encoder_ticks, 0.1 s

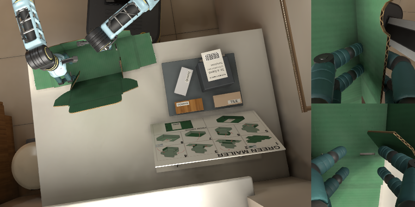R joints 23 13 -25 80 29 -93 8, 484 -146 847, -1 16 -99, 97 25 3, 44, tips 19 -31 131, 19 29 131, -19 31 131, -19 -31 131. L joints 22 0 -48 77 32 -100 60, 346 -12 823, -29 -7 -95, -93 -20 30, 0, tips 19 7 130, 19 -6 130, -19 -5 129, -19 8 131. Torso joints 811. Base. Camera 752 208 2134, -12 0 -99, -3 100 0
2309,2193,1760,2957,2380,990,2138,44,19,-31,131,19,29,131,-19,31,131,-19,-31,131,2302,2053,1504,2919,2410,907,2729,0,19,7,130,19,-6,130,-19,-5,129,-19,8,131,811,0,0,2048

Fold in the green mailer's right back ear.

2352,2136,1722,2857,2329,1019,2184,44,19,-31,131,19,29,131,-19,31,131,-19,-31,131,2306,2050,1502,2906,2409,911,2723,0,19,-19,113,19,30,103,-19,28,105,-19,-33,97,810,0,0,2048
